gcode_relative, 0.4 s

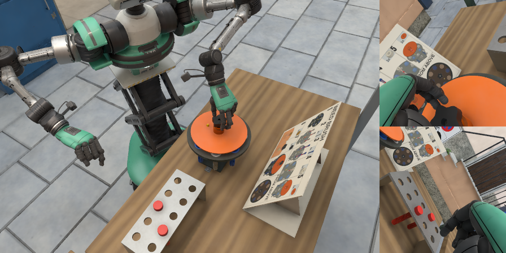R 475 -397 252, 48 -8 -87, 68 66 32, 27, tips 15 18 124, 15 76 125, 7 44 74, -10 40 66, -21 39 60. L 542 45 223, -1 -2 -100, -99 13 0, 55, tips 15 -12 124, 23 -82 126, 6 -82 126, -10 -40 66, -21 -40 59. Base. Camera 1066 -374 966, -57 32 -76, 54 84 -5

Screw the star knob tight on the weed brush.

T1 G91 G1 X0.0 Y0.0 Z0.0 A0.0 B0.0 C0.0 S26.9
T2 G91 G1 X0.0 Y0.7 Z-0.5 A0.3 B-0.1 C43.3 S55.3
